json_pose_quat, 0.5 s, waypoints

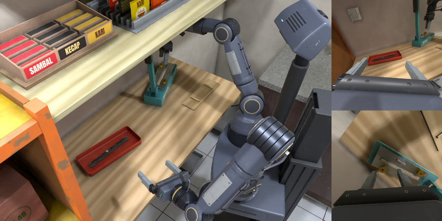R 537 -393 134, 6 2 -100, -57 82 -1, 60. L 366 294 153, 81 -58 -13, -59 -76 -27, 110. Base. Camera 176 830 998, 20 -69 -70, -96 -28 0
{"right": {"position": [0.537, -0.393, 0.134], "rotation": [0.033, -0.299, 0.954, 0.003], "gripper": 0.060}, "left": {"position": [0.366, 0.294, 0.153], "rotation": [0.111, 0.678, -0.327, 0.649], "gripper": 0.110}, "base": [0.000, 0.000, 0.000]}

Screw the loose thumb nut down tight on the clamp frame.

{"right": {"position": [0.444, -0.353, 0.170], "rotation": [0.139, -0.128, 0.982, 0.011]}, "left": {"position": [0.365, 0.295, 0.153], "rotation": [0.111, 0.677, -0.327, 0.650]}}
